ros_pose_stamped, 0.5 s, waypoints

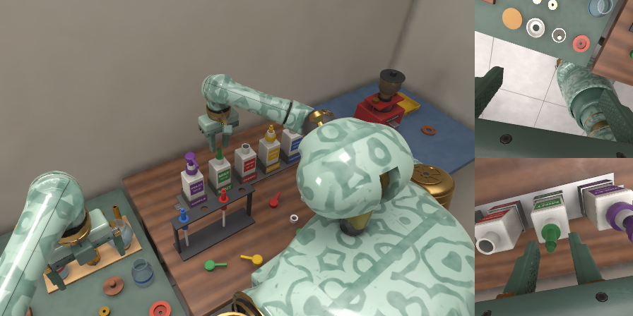R 619 -132 212, 1 1 -100, 11 99 1, 34. L 389 339 328, 0 0 -100, -1 -100 0, 110. Base. Camera -65 345 993, 55 -44 -71, -61 -79 2
right_pose: {position: {x: 0.6193, y: -0.1319, z: 0.2123}, orientation: {x: 0.054, y: 0.999, z: 0.006, w: 0.003}}
right_gripper: {position: 0.0339}
left_pose: {position: {x: 0.3885, y: 0.3390, z: 0.3284}, orientation: {x: 1.000, y: -0.004, z: -0.002, w: 0.002}}
left_gripper: {position: 0.1100}
base: {forward: 0.0000, left: 0.0000, turn_left: 0.000}

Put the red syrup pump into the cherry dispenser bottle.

right_pose: {position: {x: 0.5229, y: -0.0710, z: 0.2388}, orientation: {x: 0.055, y: 0.999, z: 0.003, w: 0.001}}
left_pose: {position: {x: 0.3882, y: 0.3391, z: 0.3285}, orientation: {x: 1.000, y: -0.004, z: -0.002, w: 0.002}}
